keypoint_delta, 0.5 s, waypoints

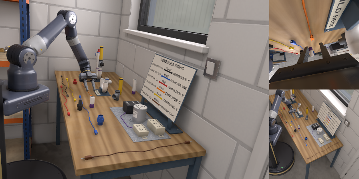R -239 464 1383, 39 65 -66, 87 -1 50, 39. Base. Camera 517, 4 30 95, 99 -12 0

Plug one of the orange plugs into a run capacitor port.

R501515496510501505491501494 B500500500
